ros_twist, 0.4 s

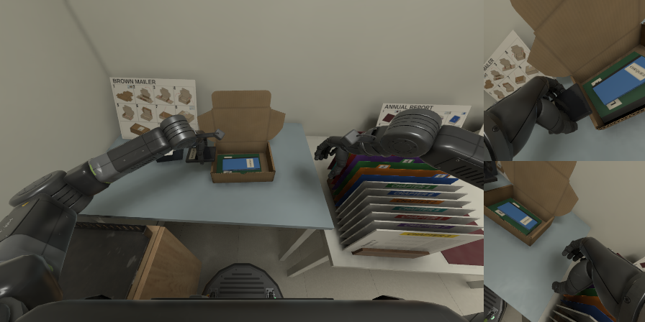R 396 -263 192, -9 12 -99, 99 16 -7, 62, tips 15 8 125, 21 85 125, 4 86 125, -12 87 121, -28 88 109. L 508 153 129, 2 0 -100, -100 -4 -2, 71, tips 15 -5 125, 21 -90 126, 4 -92 126, -12 -92 121, -28 -90 109. Base. Head 0 49. Camera 70 0 587, 66 0 -75, 0 -100 0

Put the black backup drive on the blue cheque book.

right_twist: {linear: {x: 0.002, y: -0.003, z: -0.002}, angular: {x: 0.00, y: 0.00, z: 0.00}}
right_gripper: {position: 0.063}
right_thumb: {thumb_x: 0.000, thumb_y: 0.000, thumb_z: 0.000}
right_index: {index_x: 0.000, index_y: 0.000, index_z: 0.000}
right_middle: {middle_x: 0.000, middle_y: 0.000, middle_z: 0.000}
right_ring: {ring_x: 0.000, ring_y: 0.000, ring_z: 0.000}
right_little: {little_x: 0.000, little_y: 0.000, little_z: 0.000}
left_twist: {linear: {x: 0.053, y: -0.237, z: -0.014}, angular: {x: 0.00, y: 0.00, z: 0.00}}
left_gripper: {position: 0.056}
left_thumb: {thumb_x: -0.005, thumb_y: -0.001, thumb_z: -0.001}
left_index: {index_x: 0.000, index_y: 0.000, index_z: 0.000}
left_middle: {middle_x: 0.000, middle_y: 0.000, middle_z: 0.000}
left_ring: {ring_x: 0.000, ring_y: 0.000, ring_z: 0.000}
left_little: {little_x: 0.000, little_y: 0.000, little_z: 0.000}
cmd_vel: {linear: {x: 0.000, y: 0.000}, angular: {z: 0.000}}
head: {pan: 0.00, tilt: 0.00}
